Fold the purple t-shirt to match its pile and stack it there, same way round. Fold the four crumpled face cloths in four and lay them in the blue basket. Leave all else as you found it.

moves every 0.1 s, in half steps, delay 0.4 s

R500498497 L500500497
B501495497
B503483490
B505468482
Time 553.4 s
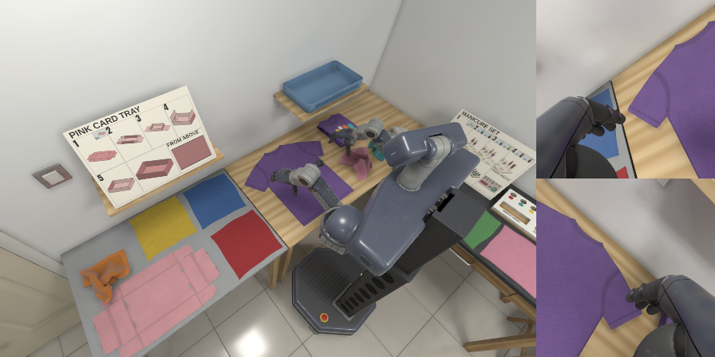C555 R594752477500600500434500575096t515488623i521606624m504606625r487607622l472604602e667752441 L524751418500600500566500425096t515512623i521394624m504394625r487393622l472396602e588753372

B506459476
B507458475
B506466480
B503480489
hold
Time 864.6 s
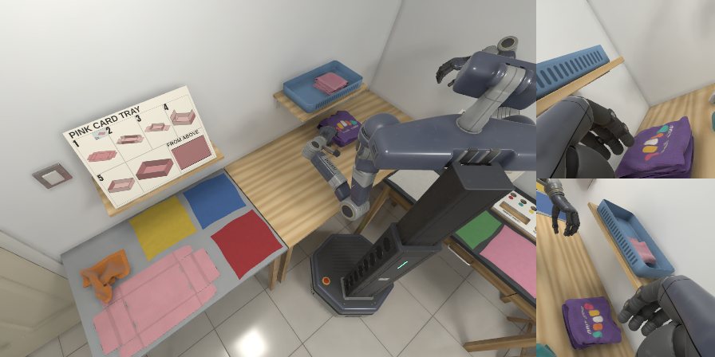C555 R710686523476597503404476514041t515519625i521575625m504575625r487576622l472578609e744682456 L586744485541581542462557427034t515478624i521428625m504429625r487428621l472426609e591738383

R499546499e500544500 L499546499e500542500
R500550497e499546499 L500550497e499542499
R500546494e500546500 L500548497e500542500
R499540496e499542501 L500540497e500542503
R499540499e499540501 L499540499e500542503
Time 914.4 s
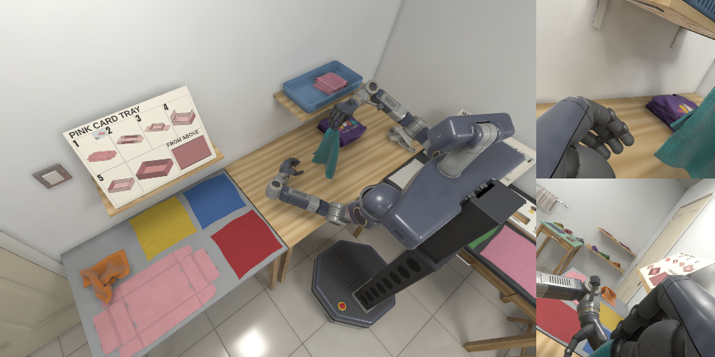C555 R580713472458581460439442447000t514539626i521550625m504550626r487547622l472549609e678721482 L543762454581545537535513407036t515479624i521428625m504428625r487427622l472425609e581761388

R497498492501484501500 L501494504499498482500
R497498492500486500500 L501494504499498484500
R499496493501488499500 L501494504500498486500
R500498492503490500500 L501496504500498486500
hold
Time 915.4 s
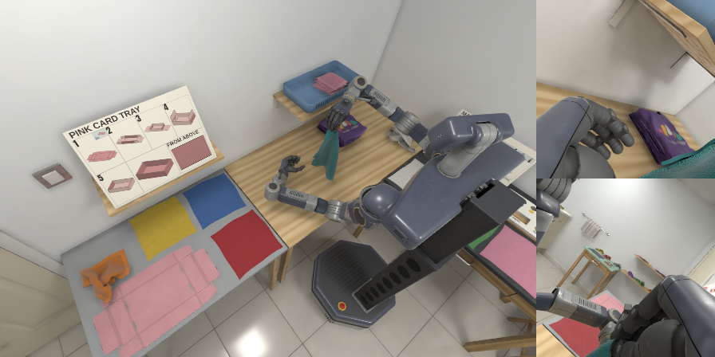C555 R578712468468582452454443432000t513539626i521550625m504550626r487547622l472549609e668715483 L544759458590521539540500408036t515479624i521428625m504428625r487427622l472425609e581760390

hold
hold
hold
hold
hold
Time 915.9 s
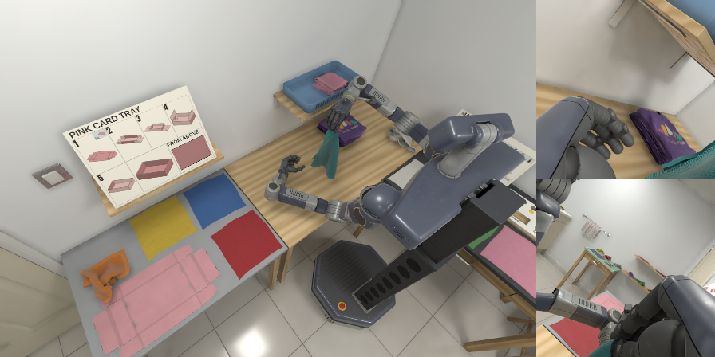C555 R578712468468582452454443432000t513539626i521550625m504550626r487547622l472549609e668715483 L544759458590521539540500408036t515479624i521428625m504428625r487427622l472425609e581760390

hold
hold
hold
hold
hold
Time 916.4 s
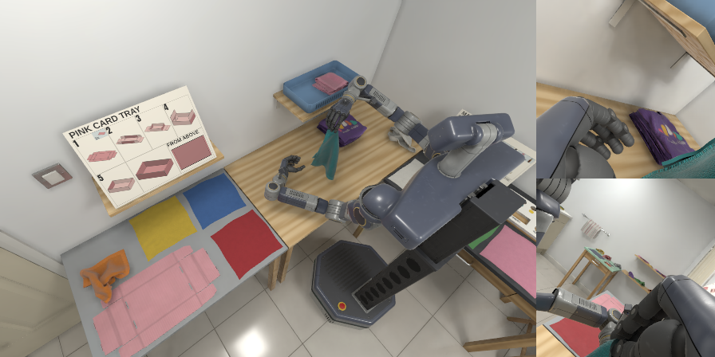C555 R578712468468582452454443432000t513539626i521550625m504550626r487547622l472549609e668715483 L544759458590521539540500408036t515479624i521428625m504428625r487427622l472425609e581760390

hold
hold
L516498507501500499500r500501500l500501500
L531498517501500496500t501495500i500502500m500501500r500502500l500502500
L542500525503500494500t500498500m500502500e531504497
L548500528504500493500t501495500i500502500m500501500r500502500l500502500e533504496
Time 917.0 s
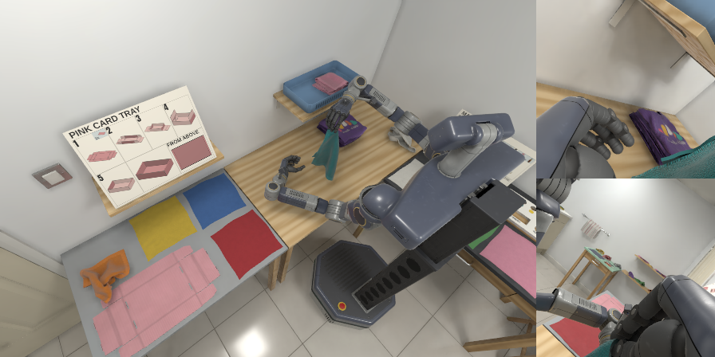C555 R578712468468582452454443432000t513539626i521550625m504550626r487547622l472549609e668715483 L544759458590521539540500408036t515479624i521428625m504428625r487427622l472425609e581760390

L549498530503500492500t500500501m500502500e531504492
L548498528503500492500t500497500i500501500m499500500r500502500l500502500e530506490
L542500525503498494500t500501500m500502500r500501500l500501500e525504492
L534500520503498494500
L520498511t500501500
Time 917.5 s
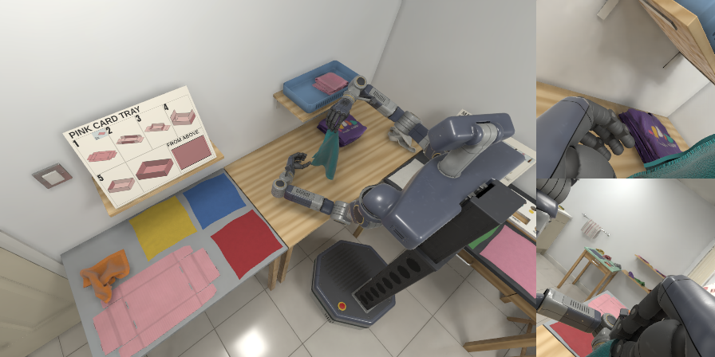C555 R578712469468582452454443432000t513539626i521550625m504550626r487547622l472549609e668715483 L555758465591515539540500408030t515475624i521430625m504429625r487430622l472428609e588762388

hold
hold
hold
hold
hold
